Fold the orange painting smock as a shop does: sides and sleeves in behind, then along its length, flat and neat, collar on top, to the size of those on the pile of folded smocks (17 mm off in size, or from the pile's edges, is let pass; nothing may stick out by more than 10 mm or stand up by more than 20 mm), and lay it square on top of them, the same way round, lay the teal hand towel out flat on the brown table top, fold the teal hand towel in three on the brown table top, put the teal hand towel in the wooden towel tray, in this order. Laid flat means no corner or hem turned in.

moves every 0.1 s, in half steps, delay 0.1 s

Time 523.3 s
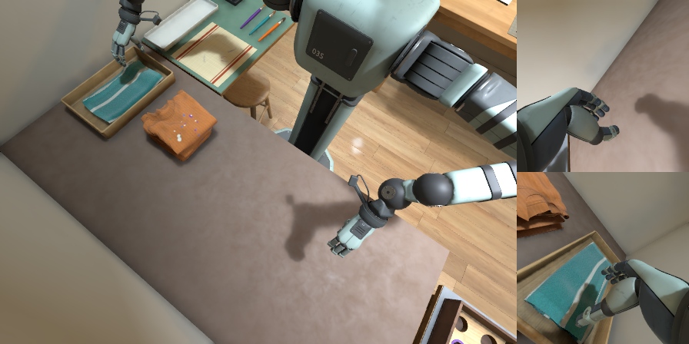C569 R399679431497600496440495420078t513494605i518584605m503585605r489584603e473600472 L566671268495600493564509577027t513480604i518441605m504440605r489440603e648595290

R506484503
R504492501
hold
hold
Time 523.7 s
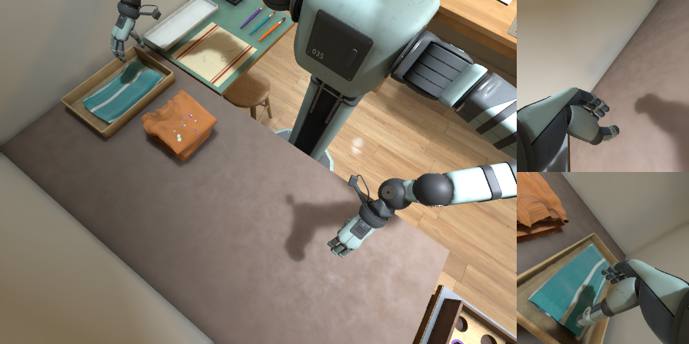C569 R400676431498600497440496420078t513494605i518584605m503585605r489584603e473600473 L566671268495600493564509577027t513480604i518441605m504440605r489440603e648595290

R499504501
R494510503t500501500i500498500m500498500
R490516504t500503501i500497501m500499500r500499500
R486524506503500500500t500511502i500494501m500497500r500497500
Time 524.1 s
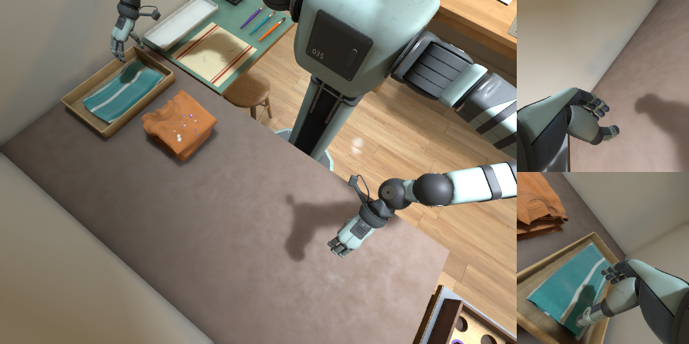C569 R399678432498600497440496420077t513494605i518583605m503584605r489584603e473600472 L566671268495600493564509577027t513480604i518441605m504440605r489440603e648595290

R483530506t500502500i500499500r500498500
R485532507t500503500i500498500r500497500
R487532507t500510500i499494500m500496500
R487534507t500498499i500499500m500497500
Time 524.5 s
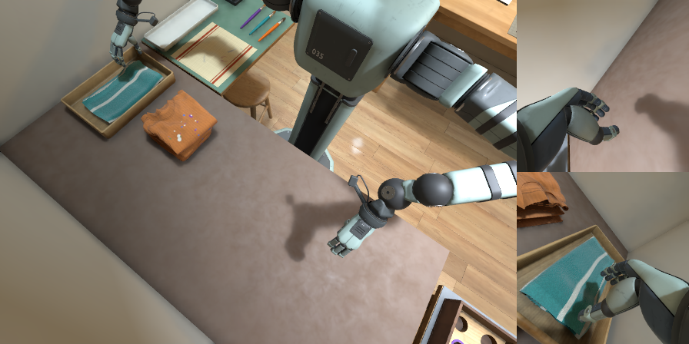C569 R395684433498600498440497420069t513500605i518580606m503582605r489581603e468602468 L566671268495600493564509577027t513480604i518441605m504440605r489440603e648595290

R490536504t500499499i500499499m500497500r500498500
R493536504t500500499i500499500m500498500r500497500
R496536504503500500500t500498499i500501499r500500499
R497538503t499500500i500499500r500498500
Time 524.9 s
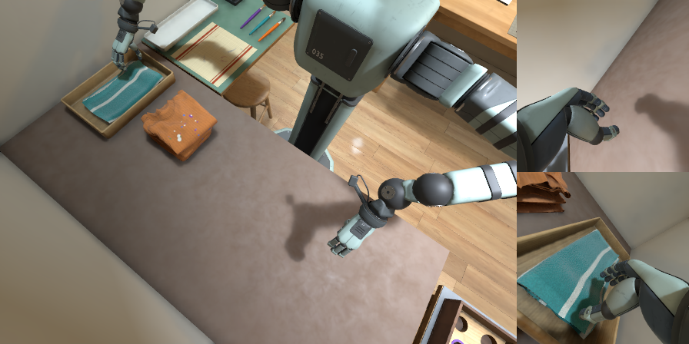C569 R393694434499600498440498420062t513503605i518577606m503578605r490579602e463605462 L566671268495600493564509577027t513480604i518441605m504440605r489440603e648595290

R500536503500500500500t500499500i500501500r500499500
R500532503
R501524501
R503516500
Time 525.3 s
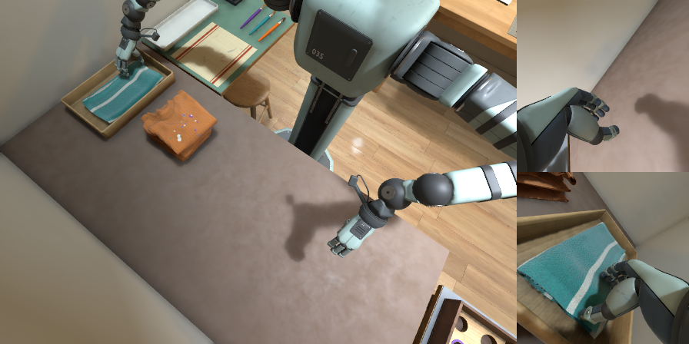C569 R392701435499600498440498420064t513501605i518578606m503578605r490578602e460609457 L566671268495600493564509577027t513480604i518441605m504440605r489440603e648595290

R503508500r500499500
R503506500t500506500i500497500m500498500r500496500
Rt500512500i500493500m500496500r500495500
R503504503t501514500i500492500m500496500
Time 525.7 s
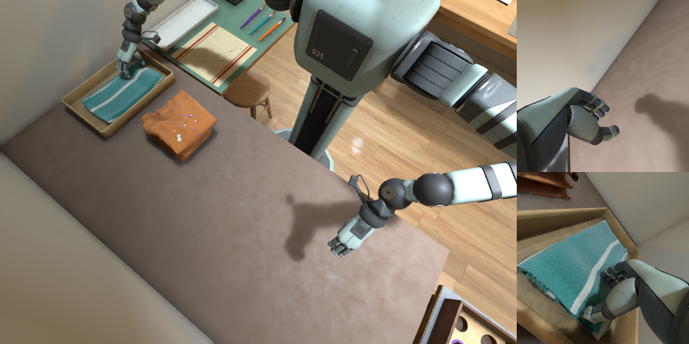C569 R392702435498600498440497420061t513503605i518577605m503577605r490576602e459610455 L566671268495600493564509577027t513480604i518441605m504440605r489440603e648595290

R503504503t500507500i500496500m500498500r500499500
Rt500495500i500502500m500502500r500503500
Rt500488500i500505500m500504500r500506500
Rt500487500i500506500
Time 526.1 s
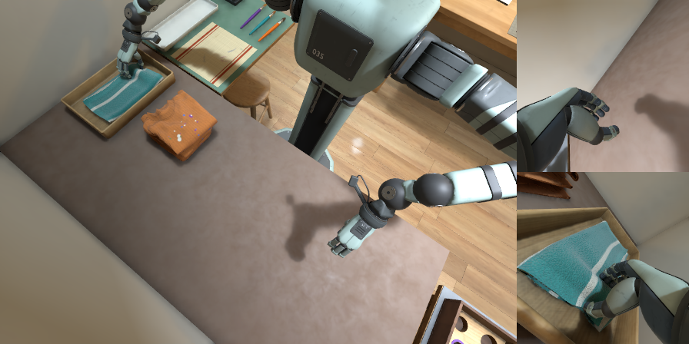C569 R392703435498600498440497420052t513510605i518574605m504575605r490575602e459610455 L566671267495600493564509577027t513480604i518441605m504440605r489440603e648595290

Rt500489499i500506500m500504501
Rt500492499
hold
Rt500494499i500504499m500503500r500502500
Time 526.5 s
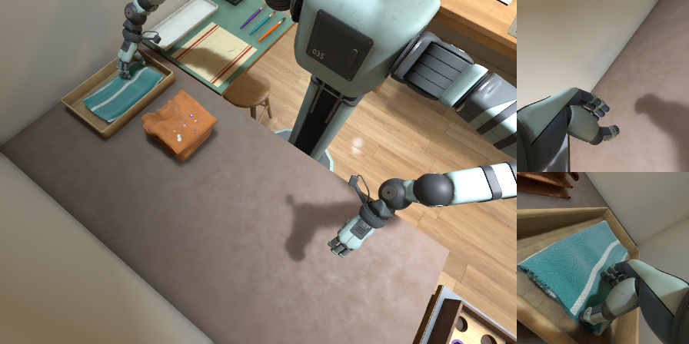C569 R392703435498600498440497420069t513498604i517579606m504579605r490579602e459610455 L566671268495600493564509577027t513480604i518441605m504440605r489440603e648595290

R503502500i500504499
R504502501t500495499i501506499m500505500r500503500
Rt500497500m500505500
R503502500i501505499m500505500r500502500
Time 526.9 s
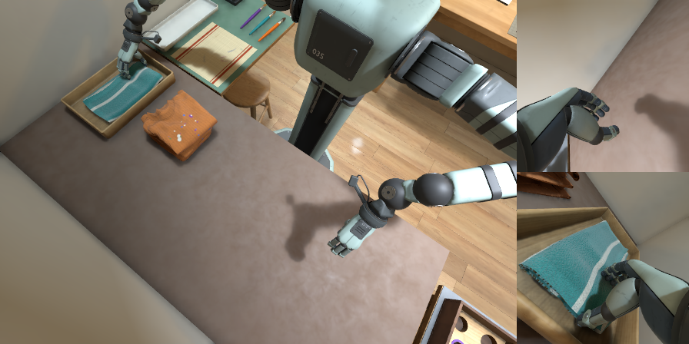C569 R392703435498600498440497420077t512493604i518582605m504582605r490581602e459610456 L566671268495600493564509577027t513480604i518441605m504440605r489440603e648595290

Rt500501501i500505500m499505500r500502500
R501502501t500503501
Rr500501500
Ri501500500m500501500
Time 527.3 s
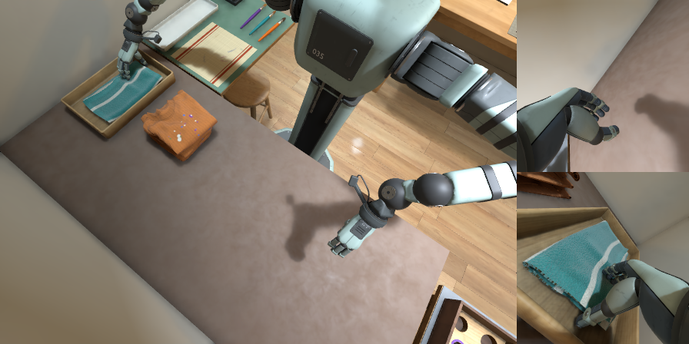C569 R392703435498600498440497420081t512493604i518587605m503586605r490584602e460610456 L566671268495600493564509577027t513480604i518441605m504440605r489440603e648595290

Ri501499500m499500500
Rm500499500
Ri500498500
R504500501m500499500
R506500506i500497500m499499500
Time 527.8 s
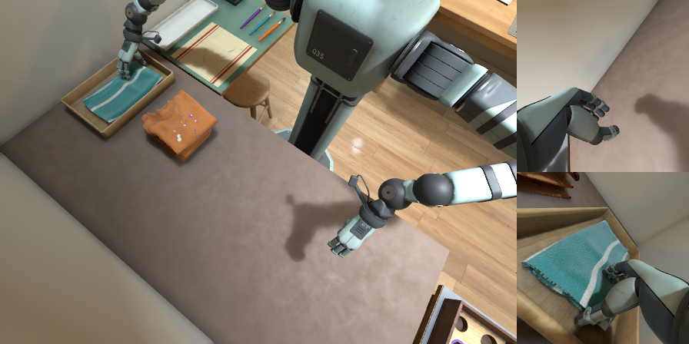C569 R392703435498600498440497420079t512495605i518587605m503586605r490584602e459610455 L566671267495600493564509577027t513480604i518441605m504440605r489440603e648595290

R507500507m500498501
R509500508i500497501
R507496507m500497501
R503492506m500497500
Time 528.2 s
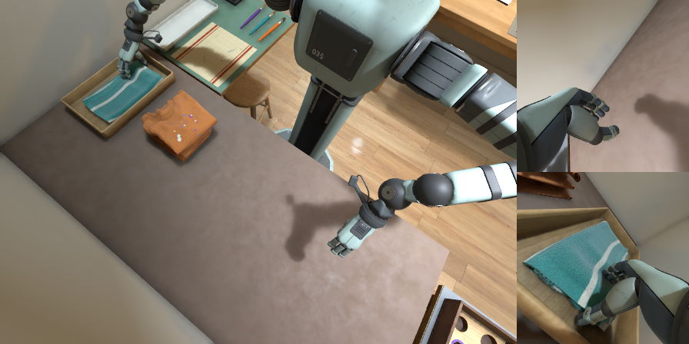C569 R393703436498600498440497420078t512495605i518585605m503586605r490584602e460610456 L566671268495600493564509577027t513480604i518441605m504440605r489440603e648595290

R503488503
R501482501m500498500
R503472500i500501500
R506462497i500501500m500501500
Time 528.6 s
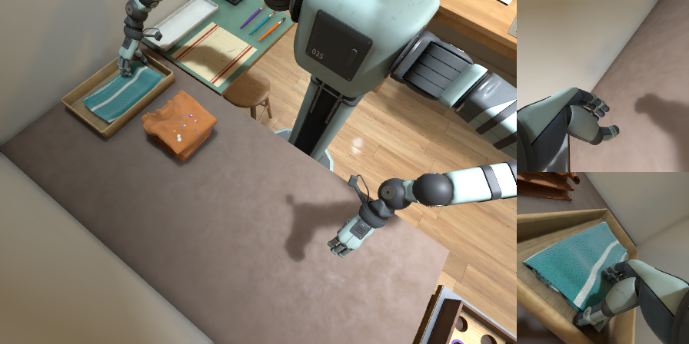C569 R393700437498600498440498420075t512495605i518583606m503583605r490584602e462607460 L565671268495600493564509577027t513480604i518441605m504440605r489440603e648595290

R508450497m500501500
R514442494
R521438492
R525434491
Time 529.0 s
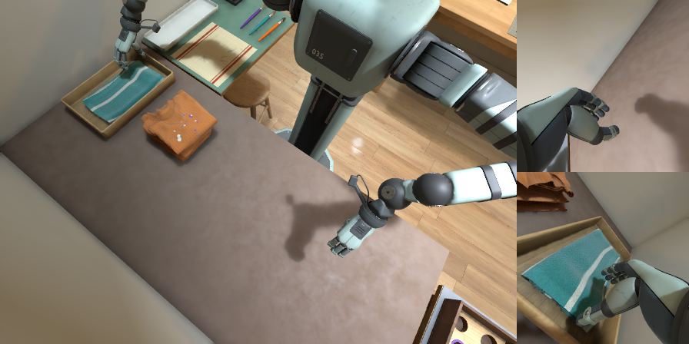C569 R395691436499600498440498420076t512495605i518584605m503583605r490584602e466604466 L566671268495600493564509577027t513480604i518441605m504440605r489440603e648595290

R529432489
R531436491
R527446492e525480524
R521458495
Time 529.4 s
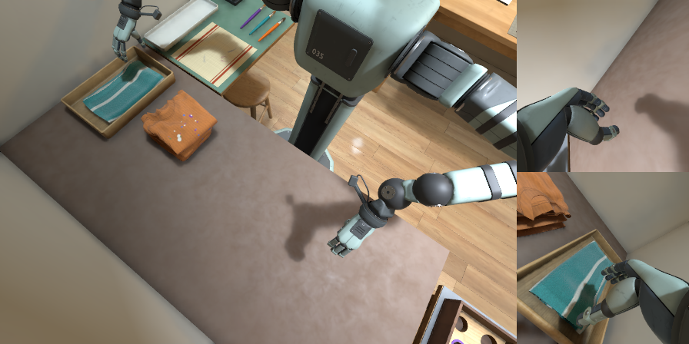C569 R401677434498600499440498420076t512495605i518584606m503583605r490584602e474600473 L566671268495600493564509577027t513480604i518441605m504440605r489440603e648595290

R513476498
hold
hold
hold
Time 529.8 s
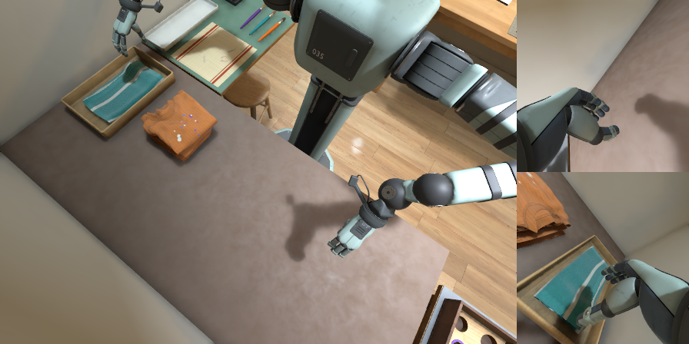C569 R403671433499600499440498420076t512495605i518584606m503583605r490584602e477598475 L566671268495600493564509577027t513480604i518441605m504440605r489440603e648595290

hold
hold
R503506500t500503500i500497500m500497500r500497500
R500514500501502499500t500504501i500498501m500499500r500494500
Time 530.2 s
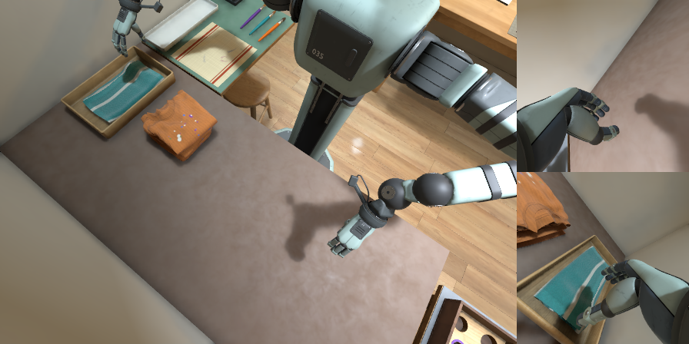C569 R403672433499600499440498420075t512495605i518583606m503583605r490584602e476598475 L566671268495600493564509577027t513480604i518441605m504440605r489440603e648595290

R499516501t500513502i500493501m500496500
R497516503501500499500t500501500i500499500m500498500r500499500
R494514503t500500499i500498499m500495500r500498500
R494516503t500498498i500499499m500495500r500495500
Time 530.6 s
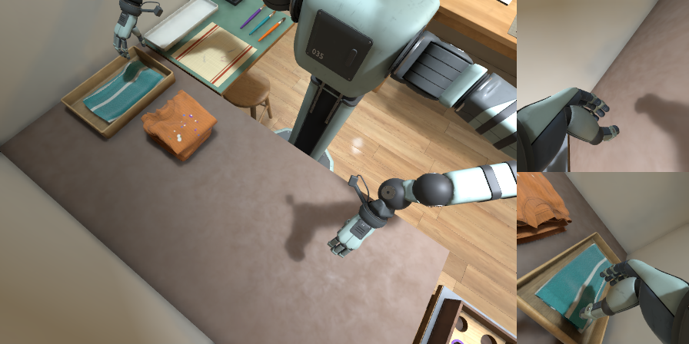C569 R402675433500600500439500420065t512502606i518579606m503580605r490579602e475599474 L566671268495600493564509577027t513480604i518441605m504440605r489440603e648595290

R494516503t500504499i500495499m500495500r500496500
R492514503t500503500m500495500r500495500
R490514504t500504500i500496500m500495500r500495500
R489514506t500504500i500495500m500495500
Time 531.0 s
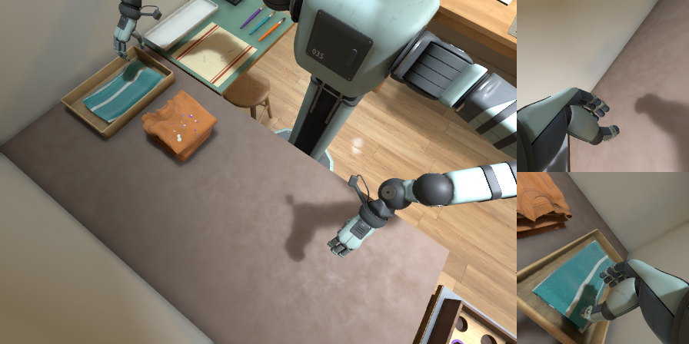C569 R400679434500600499439500421058t513503605i518574605m503574605r490574602e473600472 L566671268495600493564509577027t513480604i518441605m504440605r489440603e648595290

R489516506i500495500m500495500r500495500
R489516506t500504500i500495500m500495500r500495500
R489514506t500504500i500495500m500495500r500495500
R489514506t500505500i500495500m500495500r500495500
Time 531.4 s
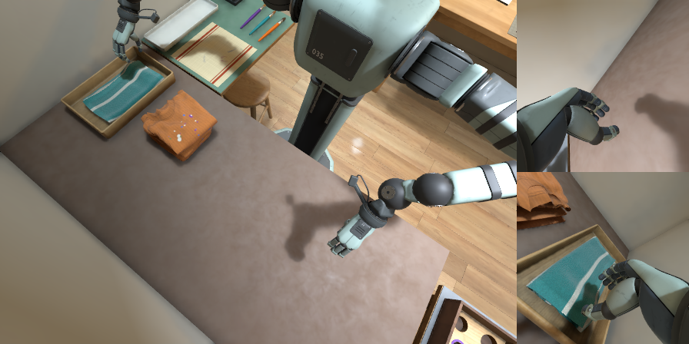C569 R397683435500600500439500420048t513508605i518569605m503568605r490568602e470601470 L566671268495600493564509577027t513480604i518441605m504440605r489440603e648595290

R490514504t500508500i500495500m500495500r500495500
R490514504t500505500i500495500m500495500r500495500
R489516506t500504500i500495500m500495500r500495500
R489516506t500504500i500495500m500495500r500495500
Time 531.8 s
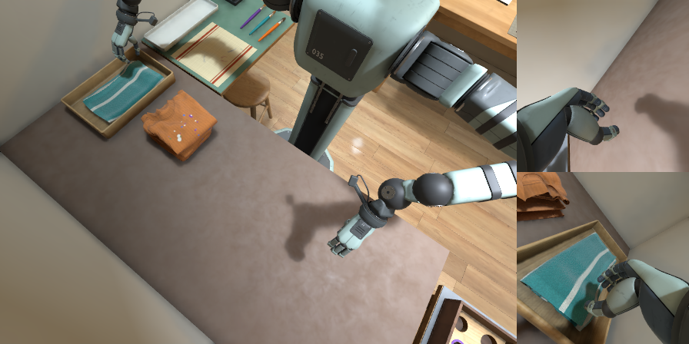C569 R394686436500600499439500421036t513514605i517563605m503562605r490562602e467603467 L566671268495600493564509577027t513480604i518441605m504440605r489440603e648595290

R489514503t500505500i500495500m500495500r500495500
R492514503t500506500i500495500m500494500r500495500
R494516503t500505500i500495500m500495500r500495500
R494516506t500505500i500495500m500495500r500495500
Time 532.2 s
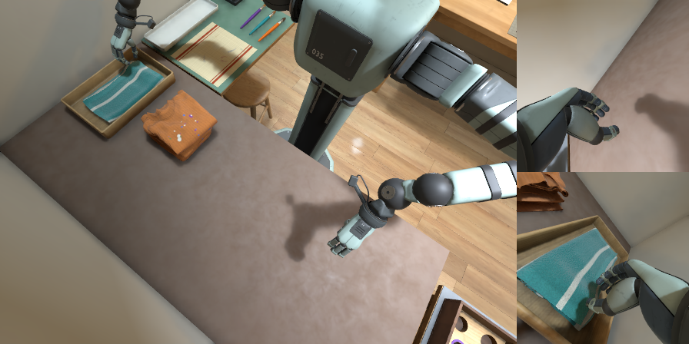C569 R392691437500600499439500421023t513520605i517556605m503555606r490555602e464605462 L566671268495600493564509577027t513480604i518441605m504440605r489440603e648595290

R494514503t500505500i500495500m500495500r500495500
R496514502t500505500i500495500m500495500r500495500
R499516501t500506500i500495500m500495500r500495500
R500516503t500506500i500495500
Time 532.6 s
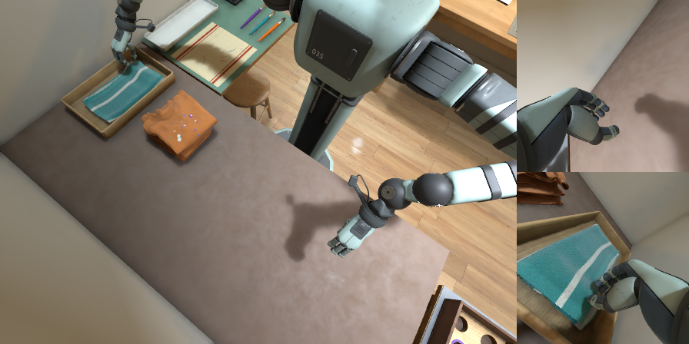C569 R390694437500600499439499421013t513525605i517551605m503549606r490550602e462606460 L566671268495600493564509577027t513480604i518441605m504440605r489440603e648595290

R501516501i500498500m500499500
R501516501t501509497i500495498m500497498
R503514500t500502500i500499500m500500499
R504514501
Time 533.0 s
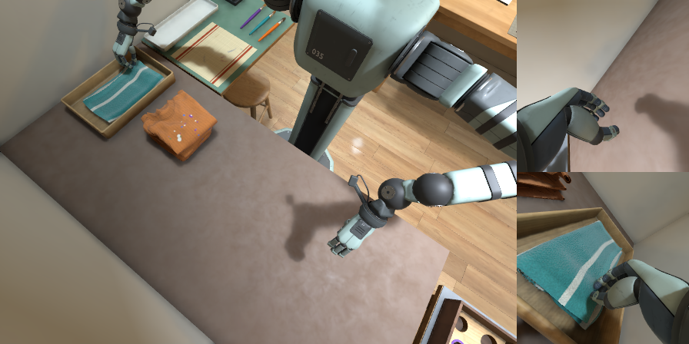C569 R390698438500600499439499421001t513533604i517546605m503546605r490547602e460608457 L566671268495600493564509577027t513480604i518441605m504440605r489440603e648595290

R506514503t499498501
R506512503t500506498i500497499m500498500r500496500
R506510506t501510497i500494498m500496500r500494500
R506510506t501506498i500496499m500497500
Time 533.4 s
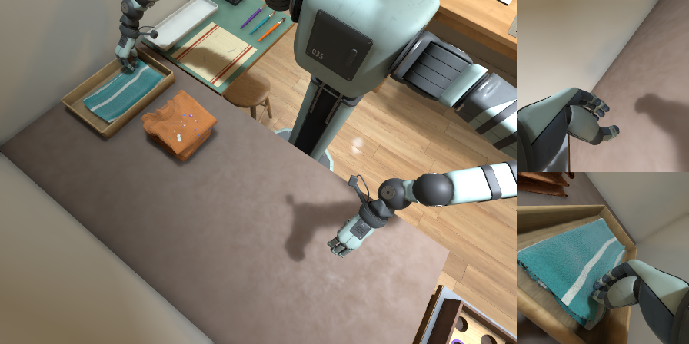C569 R390701438500600499439499421000t513534604i517546605m503546605r490546603e460610456 L566671268495600493564509577027t513480604i518441605m504440605r489440603e648595290

R506510503t500501500i500499500r500496500
R506508503501500499500
R506506506t500499501
R507506507t500498501
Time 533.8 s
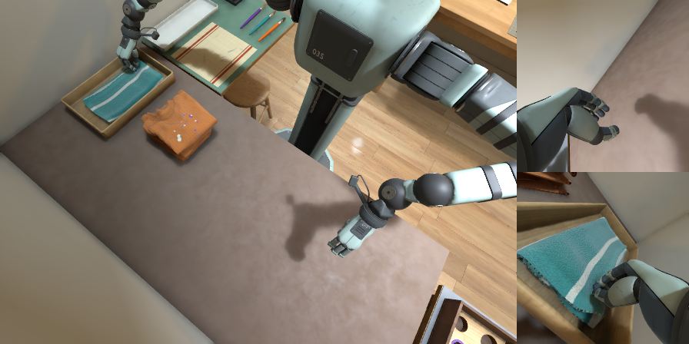C569 R391702439500600499439499421000t513537603i518545605m503544605r490541603e459611455 L566671267495600493564509577027t513480604i518441605m504440605r489440603e648595290

Rr500499499
Ri500499500r500498499
Rt500497501
hold
R504506504
R501504501
R498502496
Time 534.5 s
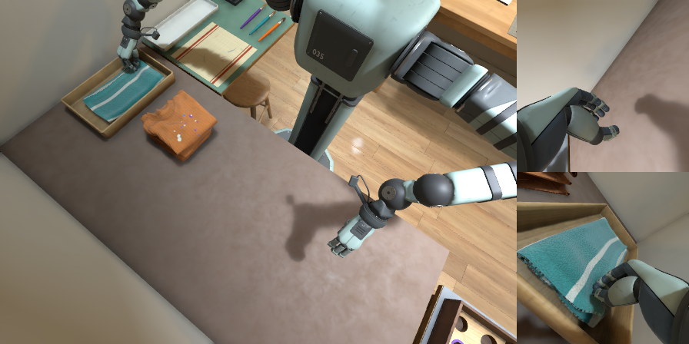C569 R391702439499600499439499421000t513537603i518545605m503544605r490539602e459611455 L566671267495600493564509577027t513480604i518441605m504440605r489440603e648595290

R497502494
R496502493
R496502490
R494504489
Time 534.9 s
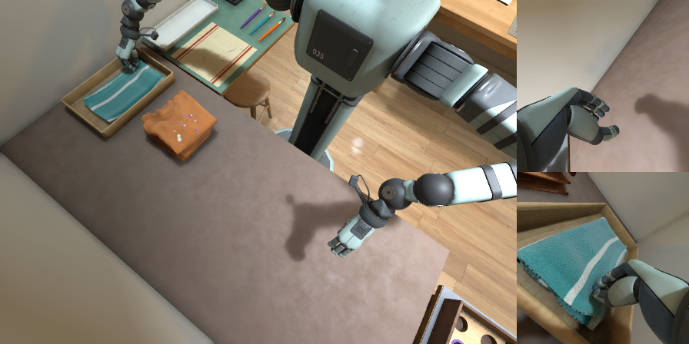C569 R390702438500600500439500421000t513535604i518543605m503543604r490539602e459611454 L566671268495600493564509577027t513480604i518441605m504440605r489440603e648595290

R496502490
R497500492
R500496494
R501490499i500501500m500501501
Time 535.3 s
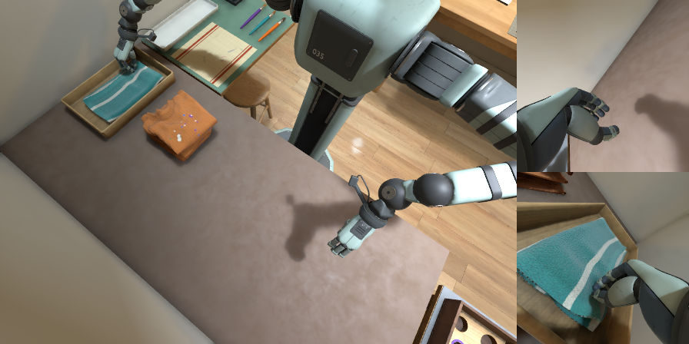C569 R389702436500600500439500421000t512534604i518543605m503543604r490539602e458612453 L566671267495600493564509577027t513480604i518441605m504440605r489440603e648595290

R503484500499500501500t500499500i500502500m500502501r499502501
R506480500496498504500i500502500m500502501r499506500
R510480504494500506500t500495500i500506500m500506500r500507499
R513482504493500504500t500498500i500502500m500503500r500507500
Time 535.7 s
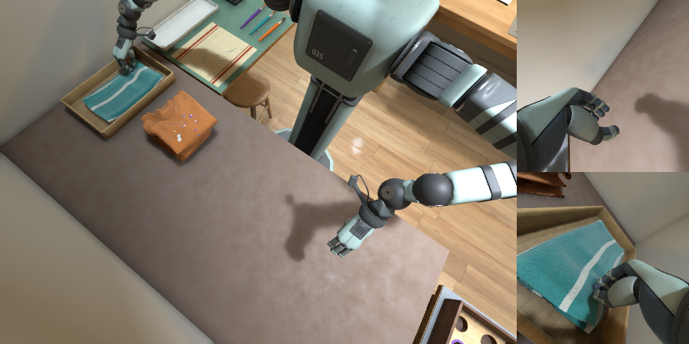C569 R389699436499600499440498420000t512533604i518545605m503545605r489541602e459610455 L565671268495600493564509577027t513480604i518441605m504440605r489440603e648595290

R514486505492500506500t500495500i500505500m500505500r500508501
R517492505492500506500t500498500i500502500m500502500r500505501
R517496505493500504500t500495500i500505500m500505500r500506500
R517498505493500504500t501498500i500502500m500502500r500502500
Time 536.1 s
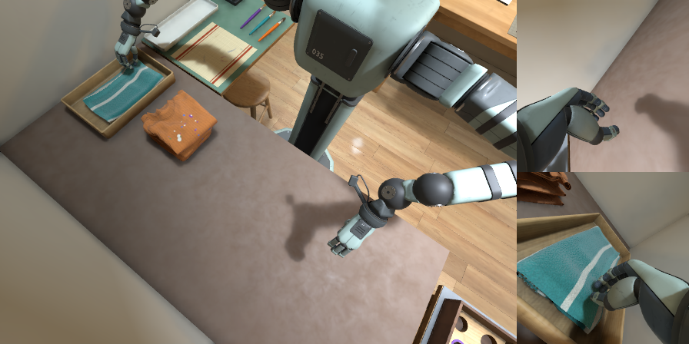C569 R392697437495600493440491421008t512529604i518550605m503550605r489550602e462607460 L566671268495600493564509577027t513480604i518441605m504440605r489440603e648595290

R514500505492500506500t501496500i500504500m500504500r500504500
R511498505492500506500t500493500i500506500m500506500r500507500
Ri500506500m500506500
Rt500495500
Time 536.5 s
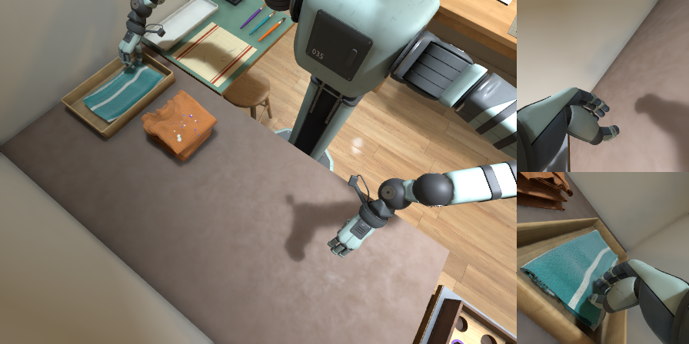C569 R394697437491599487440484421017t513525604i518554605m503554605r489555602e463607461 L566671268495600493564509577027t513480604i518441605m504440605r489440603e648595290

Rm500502500
hold
R504500501t500499500i500502500m500501500r500501500
R504504507497500503500t500497500i500503500m500503500r500503500
R507506510496500504500
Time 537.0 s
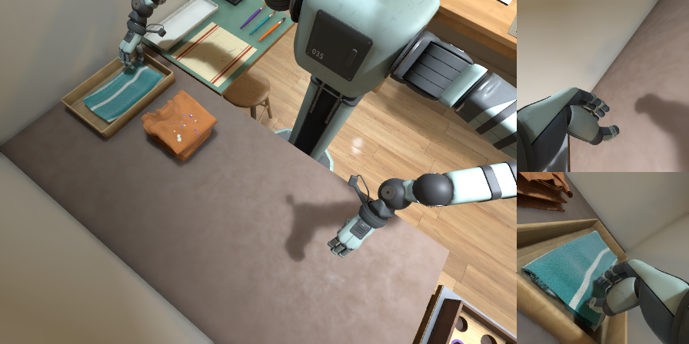C569 R394697437491599487440484422026t513520604i518558605m503559605r489559602e463607461 L566671268495600493564509577027t513480604i518441605m504440605r489440603e648595290

R509510508496500504500t500498500
R507514507496500504500
R506516503
R506516500
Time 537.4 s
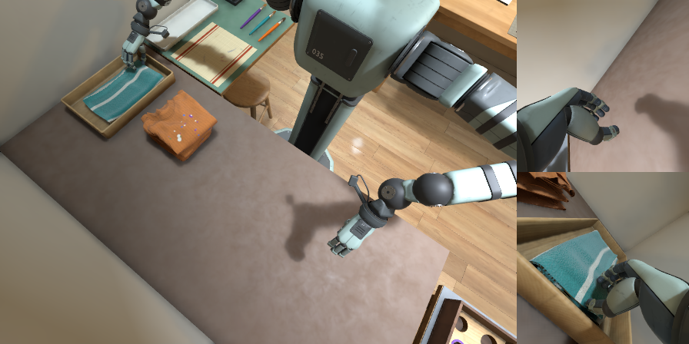C569 R395699439487598484441479422031t512518604i518561605m503561605r489562602e461612458 L566671268495600493564509577027t513480604i518441605m504440605r489440603e648595290

R504512498
R503510500
R503510500
R503512500
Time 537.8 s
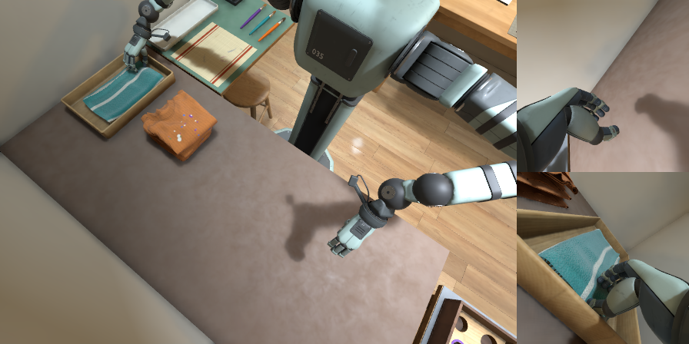C569 R395702439487598483441479422030t512518604i518561605m503561605r489562602e461616456 L566671268495600493564509577027t513480604i518441605m504440605r489440603e648595290

hold
Rt500498501i500500501
hold
Rt500497501
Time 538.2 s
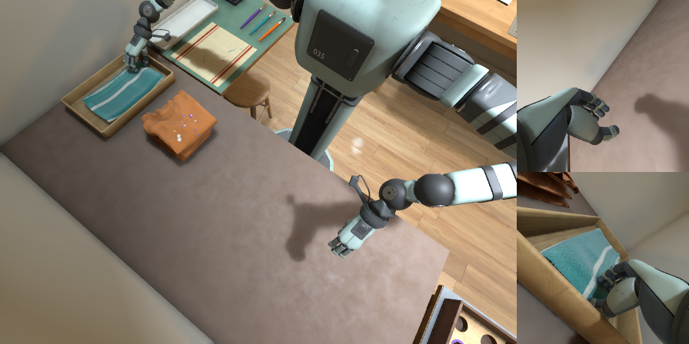C569 R395702439486598484441479422030t513519604i518561605m503561605r489562602e461618455 L566671267495600493564509577027t513480604i518441605m504440605r489440603e648595290

Rt500499501i500498500m500498500r500498500
R503508497t500502500i500496499m500499500r500495500
R501504496t501509498i500493498m500497499r500493500
R500504494t501516496i500489497m500495499r500494500
Rt502515496
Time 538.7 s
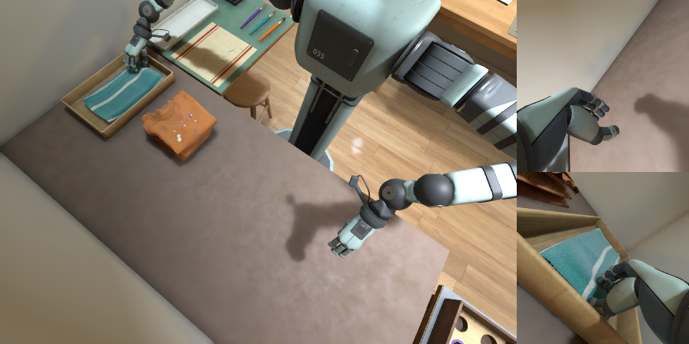C569 R395702439487598484441479422026t512521604i518558605m503560605r489558602e461617455 L566671267495600493564509577027t513480604i518441605m504440605r489440603e648595290

R500502497t501511497i499492498m500497499r500497500
Rt501508498i499493499m500497500r500497500
R501502496t501508498
Ri500493499m500497500r500497500
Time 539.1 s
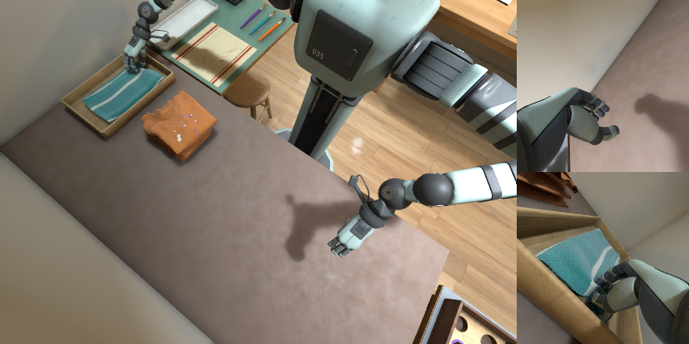C569 R395702438487598483441479422012t513530602i517553604m503556604r489554602e460617455 L566671268495600493564509577027t513480604i518441605m504440605r489440603e648595290

R500502497t501509497i500492498m500497499
R498502496t501510497i500492498m500496500r500497500
Ri500492498
R498502496
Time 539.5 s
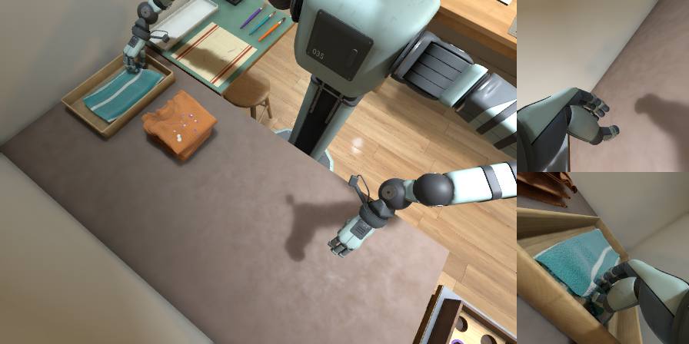C569 R394702437487598483441479422010t513530603i517552605m503554604r489551602e460617454 L566671268495600493564509577027t513480604i518441605m504440605r489440603e648595290

Rt501511496i500491497m500496499r500497500
R500504494t501512496
R500504494
R500504494
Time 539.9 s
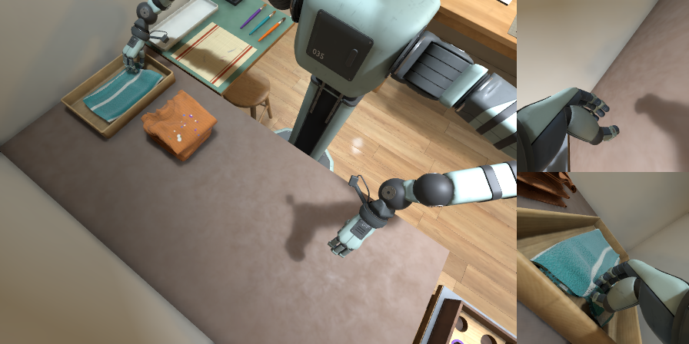C569 R394702437487598483441479422009t513530603i518551605m503552604r489549603e460617454 L566671268495600493564509577027t513480604i518441605m504440605r489440603e648595290

hold
hold
hold
R501500499i499491498
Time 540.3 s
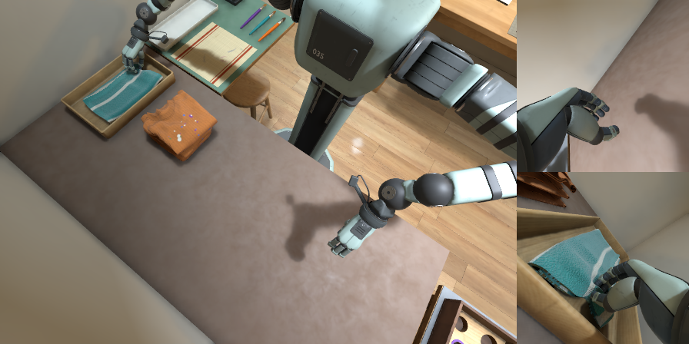C569 R393702436487598483441479422008t513530603i518550605m503552604r489548603e460617454 L566671267495600493564509577027t513480604i518441605m504440605r489440603e648595290

R501494499
R499486499t501513496i499491497m500497499r500498499
R499478501m500496499
R499472501i500491497
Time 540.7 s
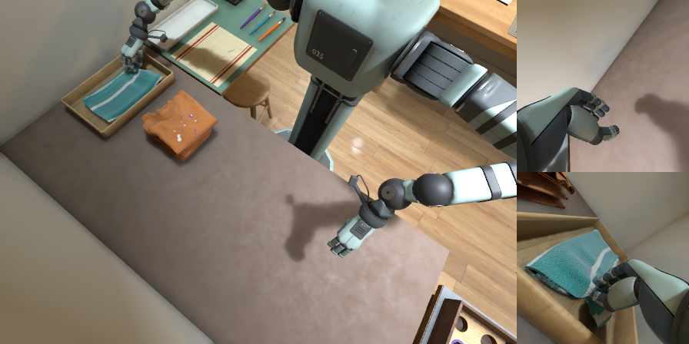C569 R393700436487598483441479422006t513532603i517549605m503551604r489548602e460615455 L566671268495600493564509577027t513480604i518441605m504440605r489440603e648595290

R501470501t501513496r500498500
R503470500t501513495m501496499
R503470497499500501500i499490497
R501472496497500503500t501513495m501495499r501498500
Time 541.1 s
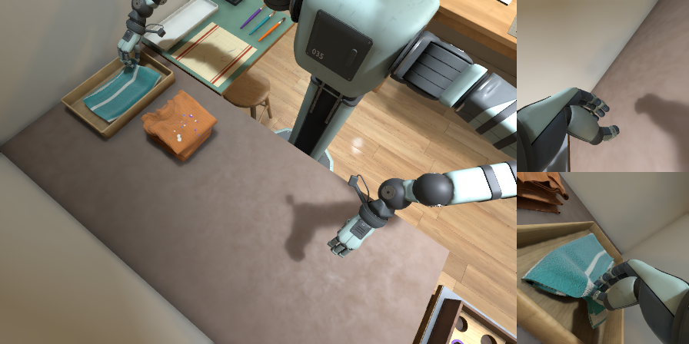C569 R393694436487598483441479422006t513532603i518549605m503551605r489546602e463608461 L566671268495600493564509577027t513480604i518441605m504440605r489440603e648595290

R501472496496498504500m500495498
R501474496493498504500i499489496
R500476497493500504500t501514495m500495498
R501482499r500499500
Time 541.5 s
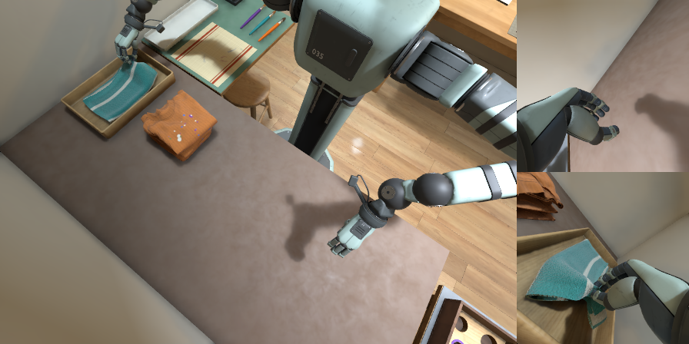C569 R393689435485597480442475423005t513532603i518549606m503550605r490545602e466606465 L566671268495600493564509577027t513480604i518441605m504440605r489440603e648595290

R503488497497500503500
R503492500
hold
hold
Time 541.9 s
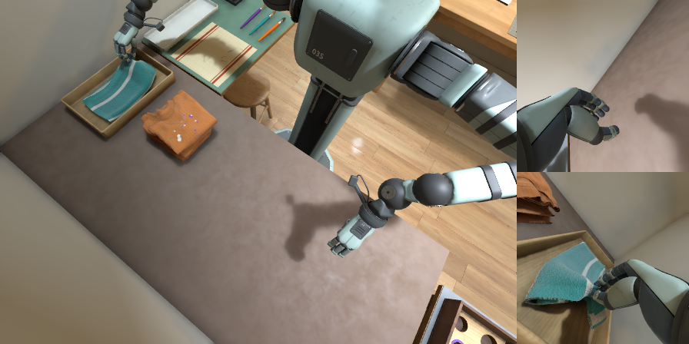C569 R393687435483596478442472423005t513533604i518549606m504550605r490544603e468605467 L566671268495600493564509577027t513480604i518441605m504440605r489440603e648595290

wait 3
R503500500
hold
hold
Rm500495498
hold
R503498500501500499500r500499500
